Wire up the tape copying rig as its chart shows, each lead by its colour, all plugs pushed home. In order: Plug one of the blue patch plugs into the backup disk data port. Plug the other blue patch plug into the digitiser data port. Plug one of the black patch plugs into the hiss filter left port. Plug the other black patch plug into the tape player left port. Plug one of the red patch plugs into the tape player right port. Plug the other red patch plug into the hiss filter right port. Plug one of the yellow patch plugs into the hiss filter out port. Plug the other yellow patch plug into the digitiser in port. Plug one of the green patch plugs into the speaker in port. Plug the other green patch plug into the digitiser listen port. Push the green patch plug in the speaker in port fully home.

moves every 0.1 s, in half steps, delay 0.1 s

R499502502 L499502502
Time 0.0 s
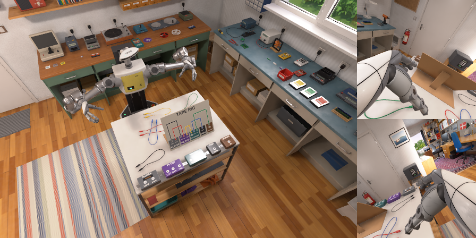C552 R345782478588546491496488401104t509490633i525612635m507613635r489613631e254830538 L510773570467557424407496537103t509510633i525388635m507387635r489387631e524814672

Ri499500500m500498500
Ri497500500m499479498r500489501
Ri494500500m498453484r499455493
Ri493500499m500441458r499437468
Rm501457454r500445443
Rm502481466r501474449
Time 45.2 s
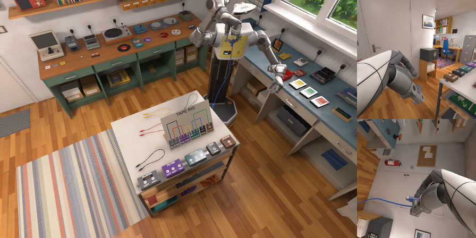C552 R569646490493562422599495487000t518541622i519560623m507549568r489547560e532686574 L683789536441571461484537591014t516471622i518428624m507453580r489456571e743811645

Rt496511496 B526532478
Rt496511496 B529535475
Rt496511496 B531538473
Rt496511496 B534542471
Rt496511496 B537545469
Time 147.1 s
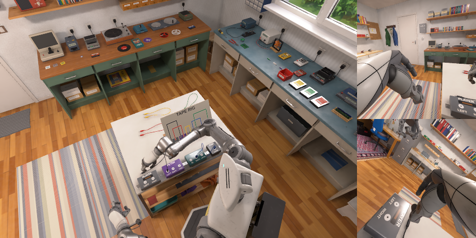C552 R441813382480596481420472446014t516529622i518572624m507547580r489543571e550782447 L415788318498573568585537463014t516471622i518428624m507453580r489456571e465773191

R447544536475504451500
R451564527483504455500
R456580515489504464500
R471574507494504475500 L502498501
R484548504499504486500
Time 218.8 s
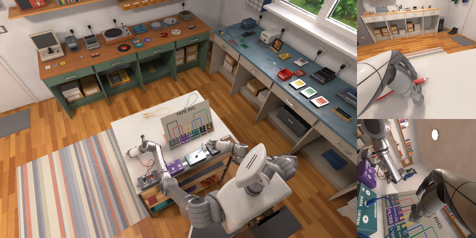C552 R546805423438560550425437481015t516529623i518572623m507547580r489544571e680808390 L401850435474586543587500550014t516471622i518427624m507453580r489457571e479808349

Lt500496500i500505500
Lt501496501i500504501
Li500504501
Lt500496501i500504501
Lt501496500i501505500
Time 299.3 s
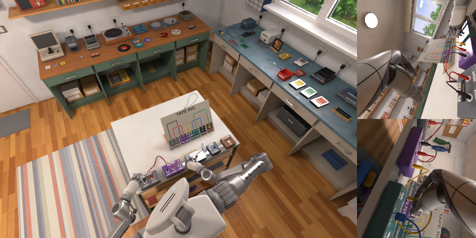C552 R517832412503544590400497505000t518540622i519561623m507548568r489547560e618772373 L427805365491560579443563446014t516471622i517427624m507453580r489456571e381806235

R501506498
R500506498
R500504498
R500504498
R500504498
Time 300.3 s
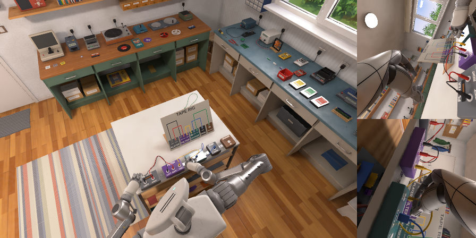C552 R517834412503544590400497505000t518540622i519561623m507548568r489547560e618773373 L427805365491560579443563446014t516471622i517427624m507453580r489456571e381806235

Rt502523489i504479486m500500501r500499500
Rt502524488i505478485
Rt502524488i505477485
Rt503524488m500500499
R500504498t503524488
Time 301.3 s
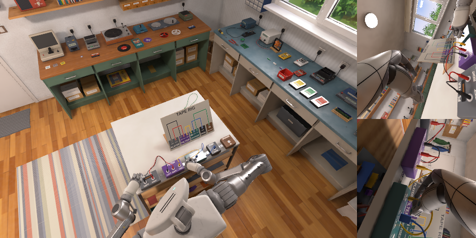C552 R517835412503544590400497504000t518540622i519561623m507548567r489547560e618774372 L427805364491560580443563446014t516471622i517427624m507453580r489456571e381806235

R501514498t502524488
R502514500t502524488
R502516500t502524488
R502516500t502524488
Rt502524488
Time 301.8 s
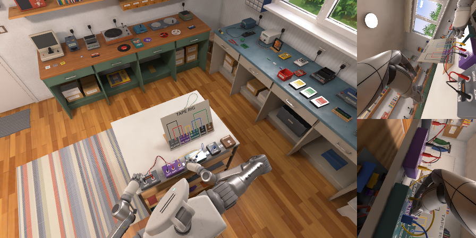C552 R516836412503544590400497504000t518540622i519561623m507548567r489547560e617775372 L427805364491560580443563446014t516471622i517427624m507453580r489456571e381806235

R501512498t503525488i505478486
Rt503525488
Rt503525488
Rt503525488
Rt503524488
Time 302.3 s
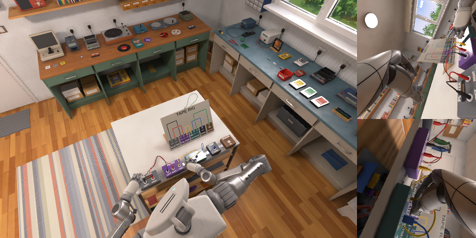C552 R516837412503544590400497504000t518540622i519561623m507548567r489547560e617776372 L427805364491560580443563446014t516471622i517427624m507453580r489456571e381806235

Rt503524488
R501504498t503524488
R501500498t503524488
Rt503524488
R501500498t503524488
Rt503524488
Rt503524488
R501500498t502522490i504480488
Rt501510496i502490495
Rt500499500i500499500
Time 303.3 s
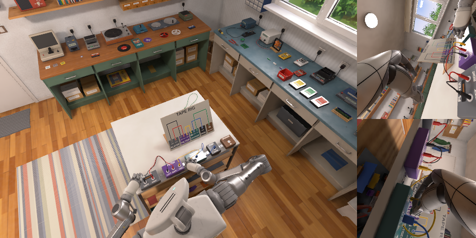C552 R517837412503544590400497504000t518541622i519561623m507548567r489547560e617775372 L427805365491560579443563446014t516471622i517427624m507453580r489456571e380806235

Ri500501500
Rt500499500i500501500
Rt500499500i500502500
Rt500498500i500502500
Rt499494500i499506500m500499502r500499502
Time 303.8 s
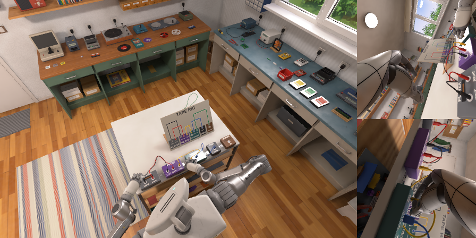C552 R517837412503544590400497505000t518539622i519563623m507548567r489547560e617775372 L427805365491560579443563446014t516471622i517427624m507453580r489456571e380806235

Rt499493500i499507500m500499506r500498505
Rm500498508r500499506
Rm500499508r500499506
Rm500500507r500499505
Rr500498504
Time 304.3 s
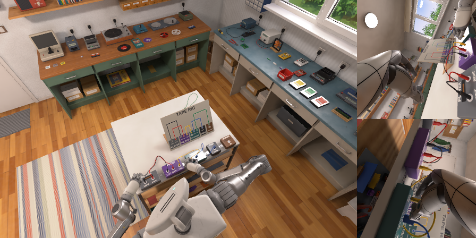C552 R517837412503544590400497505010t517532622i518570623m507546576r489545567e617775372 L427805365491560579443563446014t516471622i517427624m507453580r489456571e380806235

R500494500r500499503
R500486502496498499500
R500482502493498498500r500500501
R499480502493498498500
R499482504495498497500
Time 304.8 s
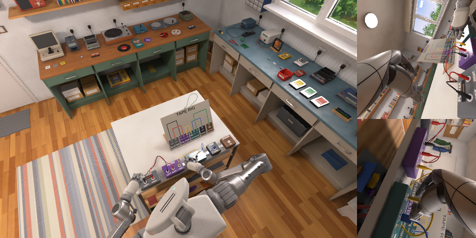C552 R517835413502547588400498504011t517532623i518570623m507547580r489544571e618772373 L427805365491560579443563446014t516471622i517427624m507453580r489456571e381806235

R501482504495498497500
R500486502
hold
hold
hold
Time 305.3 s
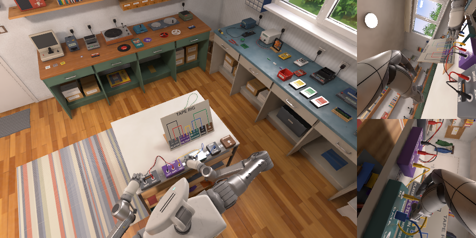C552 R517832414502550587400500503011t517532622i518570623m507547580r489544571e619769374 L427805365491560579443563446014t516471622i517427624m507453580r489456571e381806235

Rt500503500i500498500
R499498496t501505500i500495500
Rt501506500
Rt501506500i501495500
Rt501505500i501495500
Rt501506500i501495500
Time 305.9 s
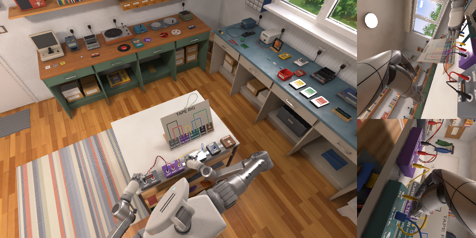C552 R517832413502550587400500503001t518538623i519565624m507547580r489544571e618769374 L427805365491560579443563446014t516471622i517427624m507453580r489456571e381806235

Rt501506500i500495500
Rt501506500i500495500
Rt500504499i500497499
Rt501510495i502490495m500500498r500500498
Rt502517492i503484491m500500496r500500497
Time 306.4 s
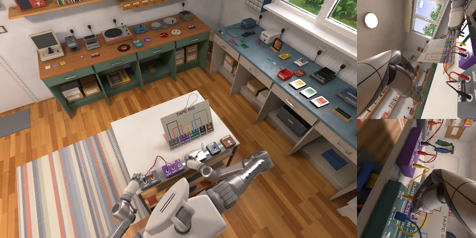C552 R517832413502550587400500503000t518542623i519561625m507547579r489544571e618769374 L427805365491560579443563446014t516471622i517427624m507453580r489456571e381806235

R501502498t503524488i505477486r500500497
R501504498t504526486i505476484m500500497r500500497
R501508498t503526486i504476484m500500497r500500497
R500512498t503526487m500500497r500500497
R500514498t503526487m500500497r500501497e495504505
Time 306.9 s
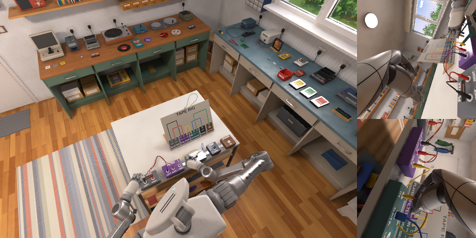C552 R516832413502549587400500503000t518543622i519559623m507547574r489544566e618769374 L427805364491560580443563446014t516471622i517427624m507453580r489456571e381806235

R501516498t503526487i505477485m500500497r500501497
R501520498t503526487m500500497r500501497
R503522497t503526487m500500497r500501497
R501518498t503526487m500501498
R501520498t503526487m500501498r500501498
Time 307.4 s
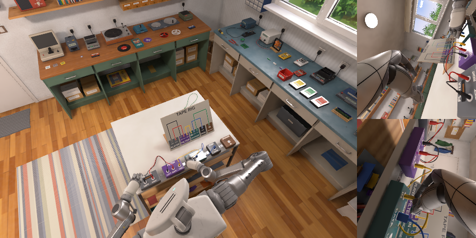C552 R516834413502549587400500503000t518543622i519559623m507547569r489545561e618770375 L427805364491560580443563446014t516471622i517427624m507453580r489456571e381806235

Rt503526487m500501499r500501499
R503520497t503526487
Rt503527487
Rt503526487 L500498502
Rt503526487
R501516498t503526487
R501510498t503526487
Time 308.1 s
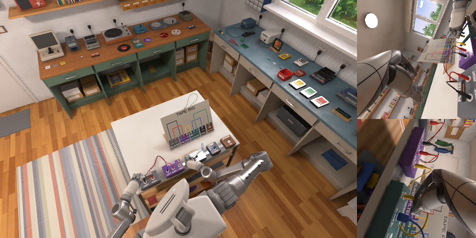C552 R516834414502549587400499503000t518543622i519559623m507548568r489546560e618770375 L427805364491560580443563447014t516471622i517427624m507453580r489456571e380806235

R501504498t503527487
R501500498t503526487
R501500496t503526487
R501500496t503526487
Rt503526487
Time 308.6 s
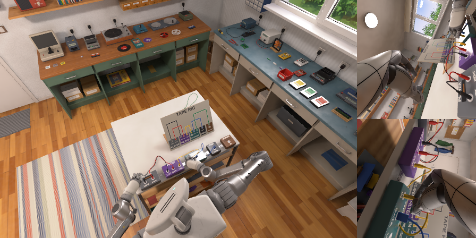C552 R516833414502550587400500503000t518543622i519559623m507548568r489546560e618769375 L427805365491560579443563446014t516471622i517427624m507453580r489456571e380806235

Rt503526487
Rt503525488i505477486
Rt502517492i503485491m500500502r500499502
Rt499499498i500500498m500498505r500499506
Rt498487500i499512500m499499508r500497510
Rt498485500i498514500r500498509
Rt498486500i498513501
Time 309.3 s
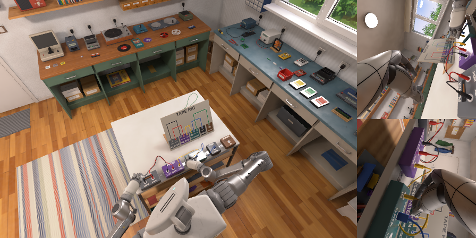C552 R516834413502550587400500503008t517534622i518568623m507547575r489543569e618769375 L427805365491560579443563446014t516471622i517427624m507453580r489456571e380806235

Rt499494500i499505500m500500502
Rt500499500i500500501m500500504
R500496494i500498500 L499498496498502499500
R500488473 L487494497490502494500
R497474455497502503500t500501500 L473488499482504486500
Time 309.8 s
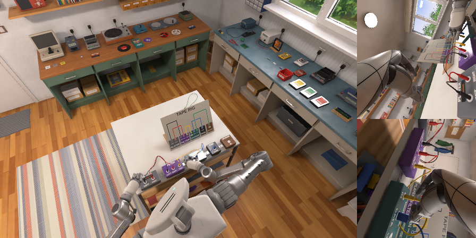C552 R517833413502550587400500503015t516528622i518573624m506547580r489543571e618769375 L427805365492561579443562446014t516471622i517427624m507453580r489456571e380805235

R488436460489506515500 L456478499470506479500
R479400483480510528500e509454512 L442472498458504473500
R473386515472512536500 L434470498453500468500
R471392540468514539500 L432470499452492467500
R474408546467516539500 L431468497458484465500
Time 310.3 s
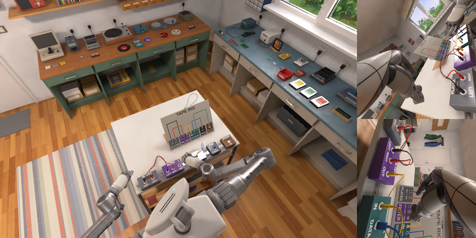C552 R511811410496565575403478514015t516529622i518573623m506547580r489543571e621758377 L413800364512585552458552426014t516471622i517427624m507453580r489456571e355769242

R477426539465514542500 L431468495465474466500
R477440533467514541500 L435472494473468466500
R478450528467514539500 L440476492481462464500
R477460524465514540500e499490502 L442480492489458464500
R478466520465514540500e500498500 L447482493496456466500
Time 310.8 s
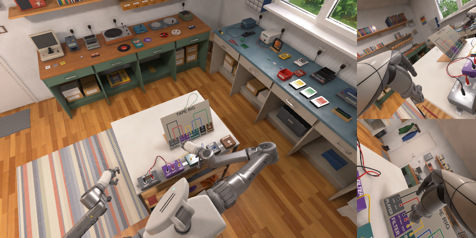C552 R504797418478582552419454537015t516529622i518573623m506547580r489543571e622749378 L397793362529588538498541409014t516471622i517427624m507453580r489456571e352755236

R480472517464514538500e498506500 L452484491502454468500
R481478515464514538500 L454486491507452469500
R481480513464514538500 L456486490511452468500
R481484513464514536500 L459486492513454470500e543590473
R480486511462514536500 L465490492511462477500e541580482
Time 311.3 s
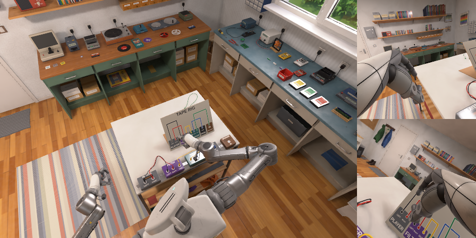C552 R498792421457585530440448561015t516529622i518573623m506547580r489543571e622751377 L386789361535577553542538418014t516471622i517427624m507453580r489456571e358769228

R480488511461512534500 L474494494508472484500e535566491
R480490511461512534500 L486498495506484492500e522542497
R482490509461512534500 Le510520500
R485492506468512527500 L501498498
R488492503478508518500
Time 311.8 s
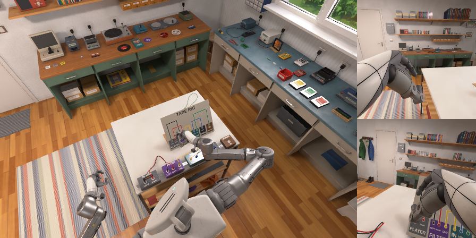C552 R492789423434575507463459583015t516529622i518573623m506547580r489543571e620761376 L381788361532571563559537428014t516471622i517427624m507453580r489456571e365781225

R494496500488504511500 L501498498500500500500
hold
hold
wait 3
L504498499
hold
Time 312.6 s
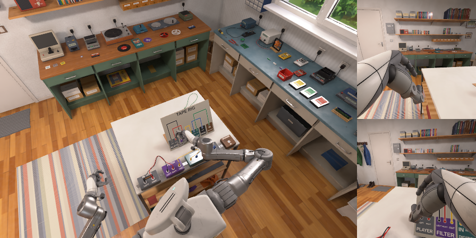C552 R490788424429571503468463587015t516529622i518573623m506547580r489543571e619765376 L381788361532571563559537428014t516471622i517427624m507453580r489456571e365781225

hold
hold
Re496512499
Re493542487
Re486572477
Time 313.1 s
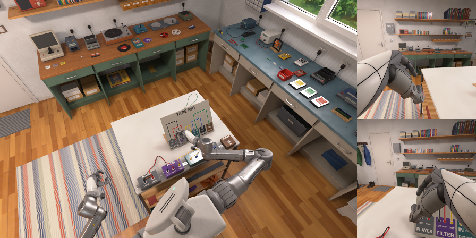C552 R490788424429571503468463587015t516529622i518573623m506547580r489543571e619768375 L381788361532571563559537428014t516471622i517427624m507453580r489456571e365781225

R501498498e481584472
Re472586472
Re464590470
Re454594466
Re446596464
